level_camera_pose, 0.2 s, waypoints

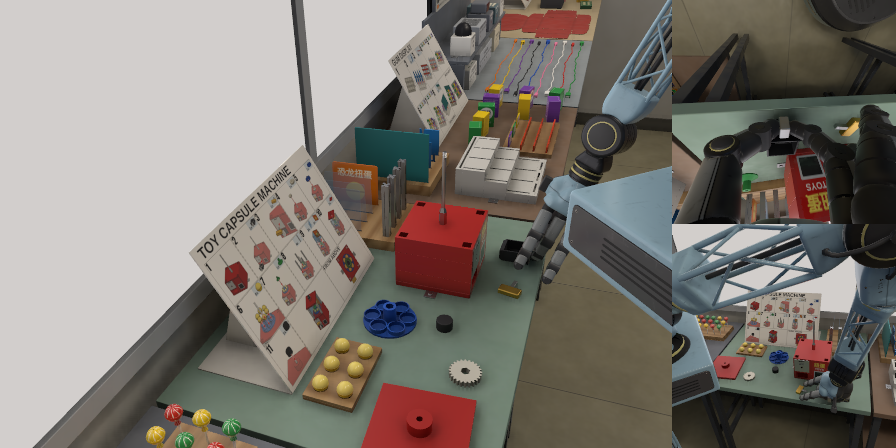R 386 753 1088, -38 92 0, -38 -16 -91, 8, tips 0 -17 175, 30 106 172, 0 15 178, -30 104 173. Camera 785, -3 52 85, 100 7 0
R597688522462592500462484409008t500500500i500500500m500500500r500500500

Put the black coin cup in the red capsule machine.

R589681507462593499462484409000t500512495i500501500m500480492r500503498
